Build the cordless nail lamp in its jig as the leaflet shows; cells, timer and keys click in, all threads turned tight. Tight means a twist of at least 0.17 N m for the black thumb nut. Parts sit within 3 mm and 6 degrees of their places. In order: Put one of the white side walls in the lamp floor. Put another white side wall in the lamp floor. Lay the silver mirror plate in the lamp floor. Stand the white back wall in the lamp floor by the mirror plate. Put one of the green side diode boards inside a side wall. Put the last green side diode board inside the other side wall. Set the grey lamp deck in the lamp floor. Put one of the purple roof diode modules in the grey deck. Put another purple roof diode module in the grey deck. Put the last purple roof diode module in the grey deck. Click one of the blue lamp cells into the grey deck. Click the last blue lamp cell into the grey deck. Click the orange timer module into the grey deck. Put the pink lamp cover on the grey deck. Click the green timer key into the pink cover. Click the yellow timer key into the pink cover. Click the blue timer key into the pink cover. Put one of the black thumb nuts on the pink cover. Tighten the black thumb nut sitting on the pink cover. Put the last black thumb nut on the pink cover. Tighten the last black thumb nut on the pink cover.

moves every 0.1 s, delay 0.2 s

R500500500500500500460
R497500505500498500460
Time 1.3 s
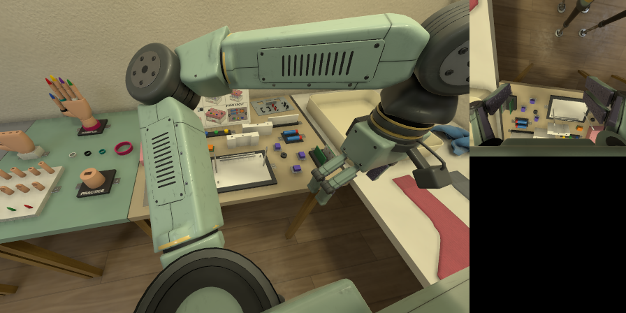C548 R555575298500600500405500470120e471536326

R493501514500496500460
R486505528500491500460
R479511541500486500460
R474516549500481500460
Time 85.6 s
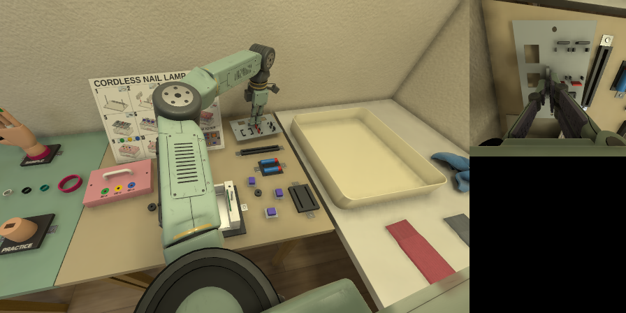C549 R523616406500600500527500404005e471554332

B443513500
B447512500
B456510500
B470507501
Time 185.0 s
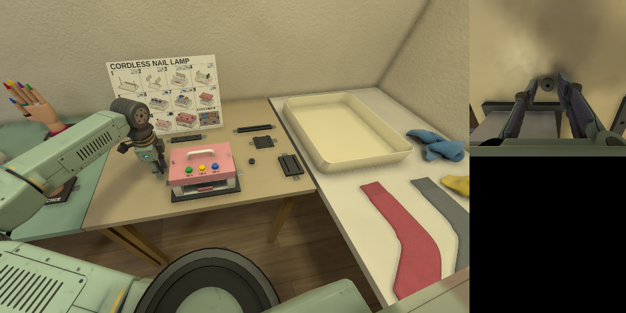C548 R433629352500600500483500599038e406563265

hold
hold
hold
hold
hold
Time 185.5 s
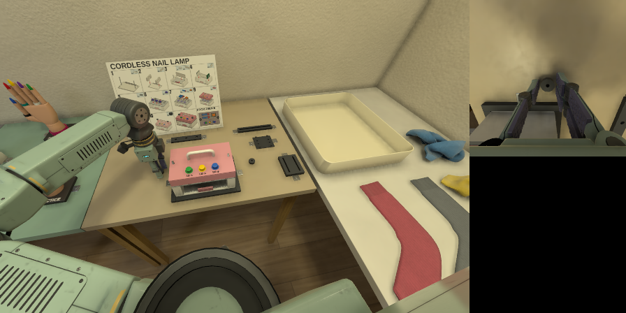C548 R433629352499600500483500599024e406563265

hold
hold
hold
hold
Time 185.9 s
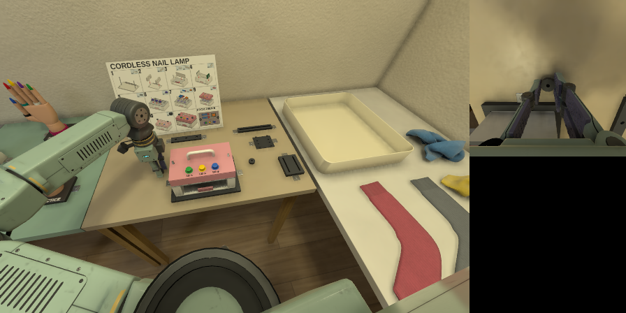C548 R433629352500600500483500599023e406563265

hold
hold
R500489500500499500500
R501477500500497500500
R502462499500492500500
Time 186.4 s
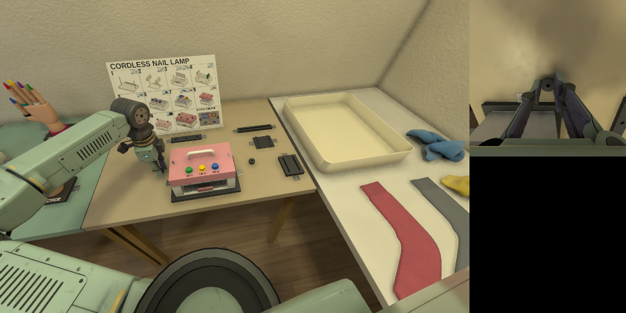C548 R433629352500600500483500599022e406563265

R505453498499488499500
R510446495499484500500
R518447491500483500500e507472497
R527460487500484500500
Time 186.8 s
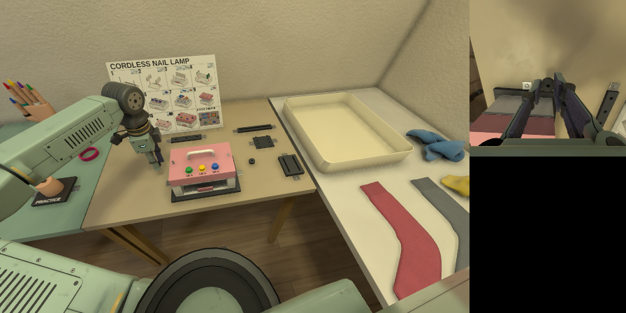C548 R434613351500600500471500596022e408553265

R534474484500486499500
R535488484499489499500
R529496486499493499500
R519503491499496500500
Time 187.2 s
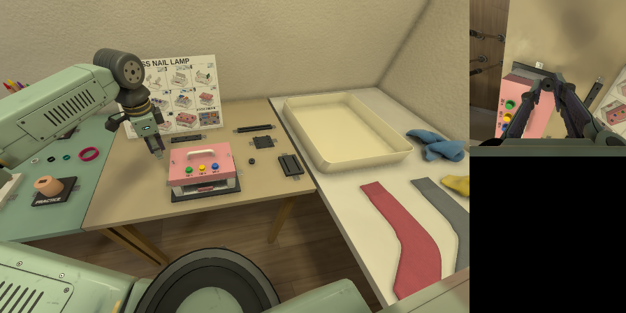C548 R446598345500600501451499587022e410544262

R510507495500498500500
R503506499
R500503500500499499500
R500500500
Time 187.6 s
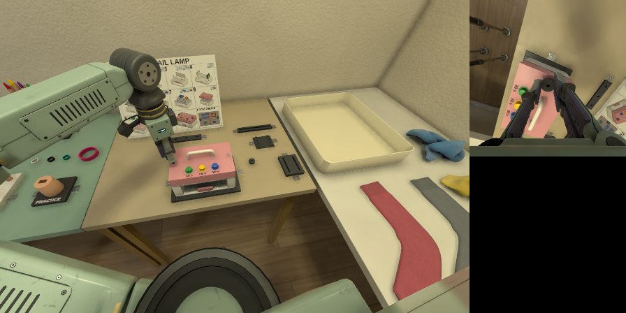C548 R452598342499600500446500584022e411543262

hold
R500500500
hold
hold
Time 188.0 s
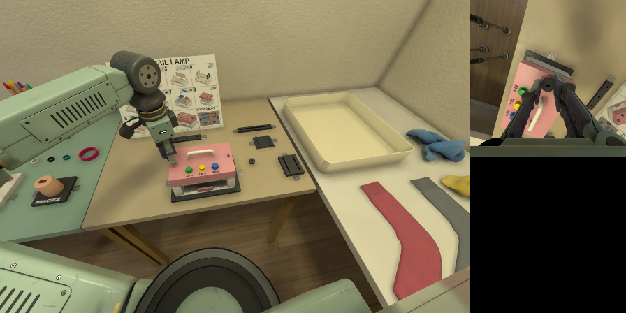C548 R452599342500600500446500584022e411543262

R500501500
R500503500
R500506500
R500508500
R500507500
R500507500
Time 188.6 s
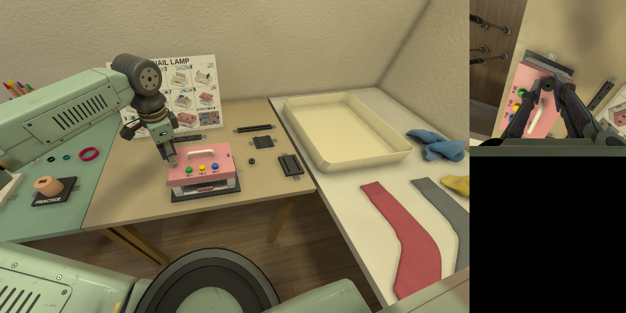C548 R452601342500600500446500584022e410544262

R500504500
hold
hold
R500501500500524500507
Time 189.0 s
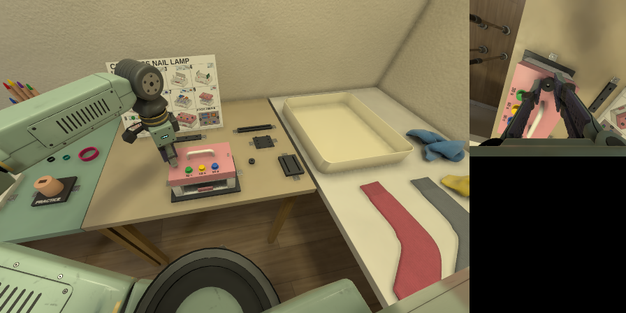C548 R453603342500600500446500584022e410545262

R500501500500548500500
R500501500500560500500e493524505
R500501500500562500500
R500501500500562500500
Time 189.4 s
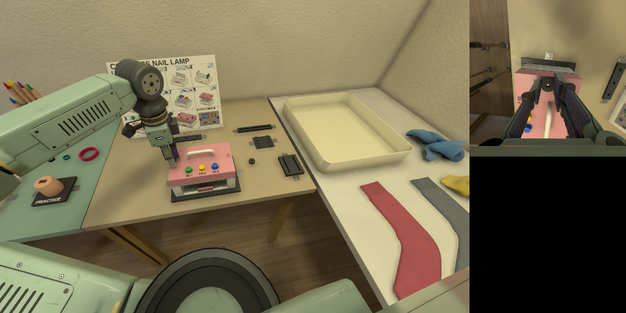C548 R453603342500600500496500600023e409550264

R500501500500561500500
R500501501500546500500
R500501501500531500500e500499499
R500501500500523500500e501492497
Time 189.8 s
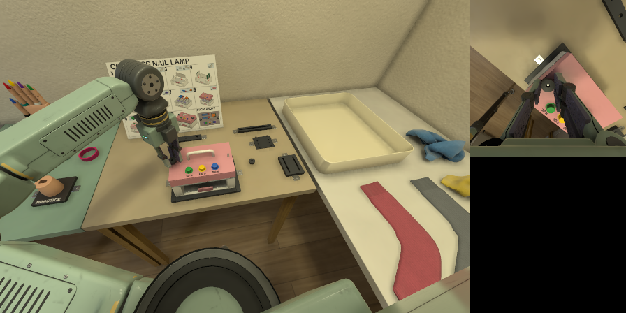C548 R452603342500600500568501574023e407557265

R500501500500521500500
R500501500500520500500
R500501500500523500500
R500501500500536500500e500502500
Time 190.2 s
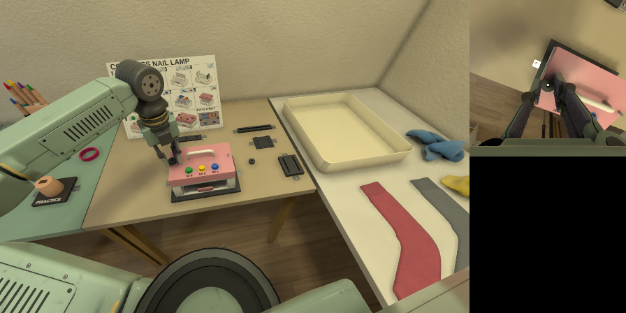C548 R452603342500600500587500549023e407556265

R500501500500551500500e501498500
R501501500500559500500
R501501500500561500500e500498499
R501501500500561500500e501498501
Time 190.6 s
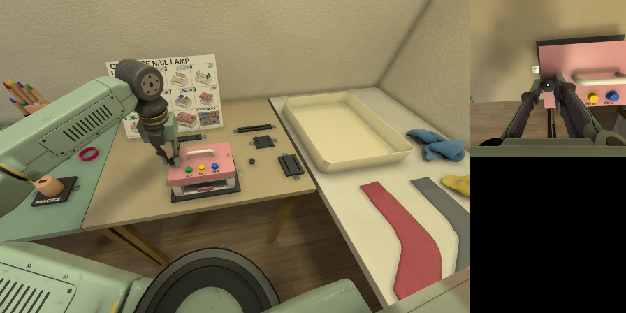C548 R452603342499600500599501488023e407557265

R501501500499562500500e500500501
R500501500499563500500e500499500
R500501500500562500500
R500501500500561500500e499503499
